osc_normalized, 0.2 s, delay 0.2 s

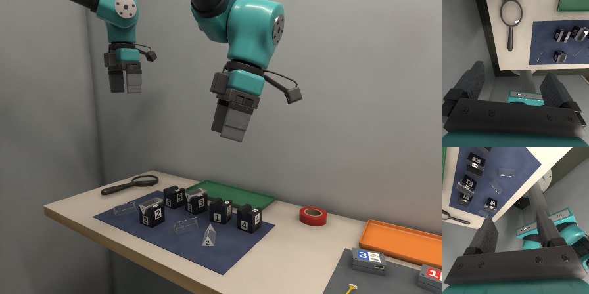R 638 -140 230, -26 14 -96, -49 -87 1, 66. L 642 273 298, 0 0 -100, 0 -100 0, 94. Camera 270 -516 316, 67 71 -22, 73 -68 0

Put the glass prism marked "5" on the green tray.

[-0.055, 0.173, -0.121, 0.076, 0.087, -0.197, -0.40, 0.000, 0.000, 0.000, 0.000, 0.000, 0.000, -1.00]
